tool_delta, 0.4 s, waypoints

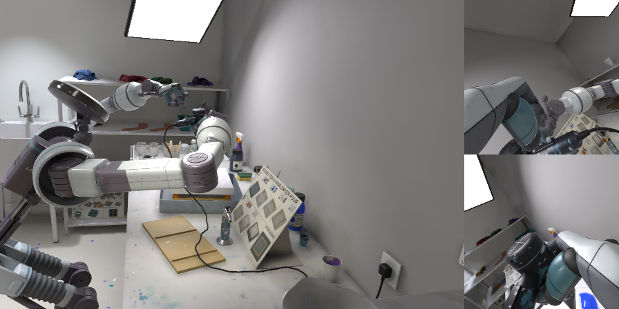R -142 385 1818, -70 46 55, 61 -2 79, 62, tips 18 16 153, 30 98 154, 5 99 155. L -217 269 1732, 61 64 -46, -51 77 39, 0, tips 30 -55 100, 26 -61 154, 9 -54 93. Base. Camera 1560, 2 27 96, 100 -8 0

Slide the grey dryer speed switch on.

R503499499500500500485t509547488i499469493m501481495 L500500500t500500500i500500500m500500500 B500500500
